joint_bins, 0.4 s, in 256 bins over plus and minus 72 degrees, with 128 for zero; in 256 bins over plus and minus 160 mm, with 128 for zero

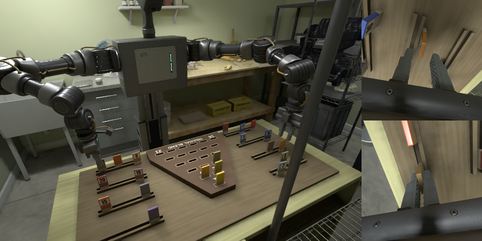R joints 101 64 -122 128 -63 -6 -117, 377 -368 67, 0 12 -99, 100 -4 0, 7. L joints 97 34 -117 57 -70 23 27, 636 392 102, 0 -12 -99, 100 3 0, 30. Torso joints 851. Base. Camera 1085 -324 571, -80 38 -46, 44 90 -4

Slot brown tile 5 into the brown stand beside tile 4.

140 130 133 134 118 139 135 13 128 128 128 128 128 128 128 69 128 128 128 128
